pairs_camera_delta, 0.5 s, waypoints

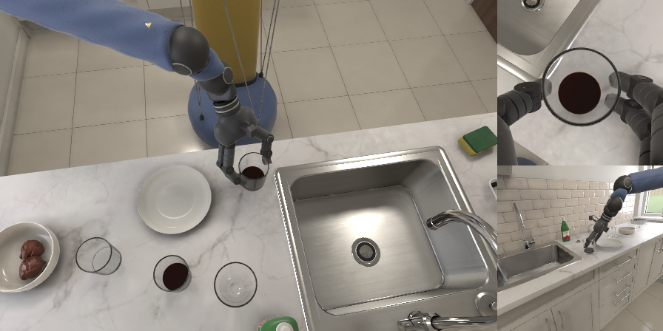R 10 6 862, 31 76 57, -79 54 -29, 68, tips 0 -47 176, 15 45 178, -15 43 178. Camera 1772, 3 -43 -90

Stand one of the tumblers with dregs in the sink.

position x=+12 y=-16 z=-39 rotation rx=+0.0 ry=-0.1 rz=+0.0 grip=-15 thumb thumb_x=+0 thumb_y=+22 thumb_z=-4 index index_x=+0 index_y=-18 index_z=-3 middle middle_x=+0 middle_y=-17 middle_z=-3
